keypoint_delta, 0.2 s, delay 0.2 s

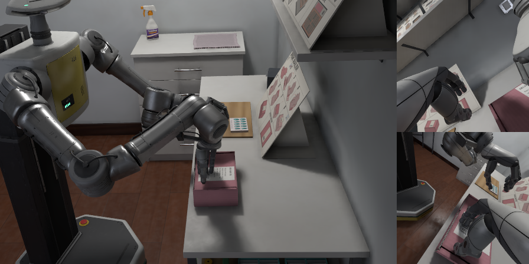R -23 776 1133, -9 98 -17, 1 17 99, 48, tips 13 18 134, 25 83 136, 7 83 134, -11 85 131. L 34 712 1330, 59 81 -2, -81 59 2, 40, tips 14 -23 134, 25 -79 135, 7 -78 135, -11 -80 131. Base. Camera 1659, -2 48 88, 100 5 0

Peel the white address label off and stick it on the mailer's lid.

R500510499498498496498500505t500500500i500501500m500503502r499500500 L508499508491504501500500501t500500500 B500500500
